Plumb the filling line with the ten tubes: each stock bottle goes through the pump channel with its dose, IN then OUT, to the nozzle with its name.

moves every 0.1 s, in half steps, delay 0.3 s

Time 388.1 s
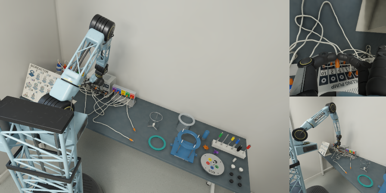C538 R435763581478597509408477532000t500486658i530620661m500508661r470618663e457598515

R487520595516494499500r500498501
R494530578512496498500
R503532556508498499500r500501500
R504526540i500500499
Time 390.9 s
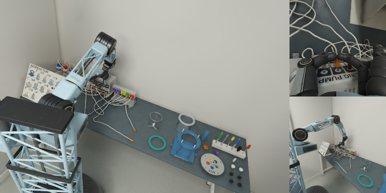C538 R435769606464591479410472534000t500486658i530611668m500508661r470609668e460630535

R495504517496502490500i500502499
R492496515496500490500r500502499
R492492515498500490500i500503498
R498494512m500494497
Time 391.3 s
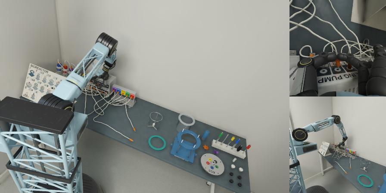C538 R436770607463591483410470530000t500486658i530611668m500508661r470612667e461630534

R502496512497502496500t500505498i500499500m500493496
Rt500505497i500498501m500492495
Rt500506497i500497502m500491495r500499500
Ri500496503m500490494
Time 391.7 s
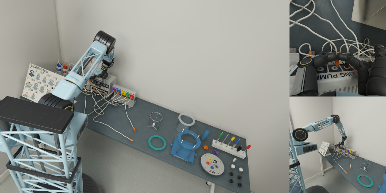C538 R434769609468593483408473528000t500486658i530613666m500507661r470613667e458628534

Rt500507496i500496503r500497501
R504498510t500508496i500496503m500489493r500495503
R501500504500502500500i500496503m500488492r500494504
R498500498500500500500t500509495i500495502m500487492r500494504
